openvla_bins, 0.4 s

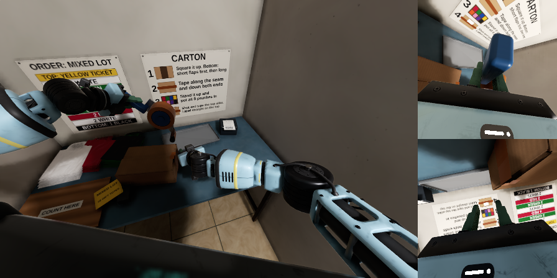R -113 52 683, -41 -19 89, -89 32 -34, 36. L -286 -143 551, 38 -16 91, 74 -53 -41, 22. Base. Head 9 41. Camera 649, 0 -75 -66

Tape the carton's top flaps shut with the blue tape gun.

64 138 123 150 87 114 83 128 99 103 128 128 128 0 128 128 128 128 128
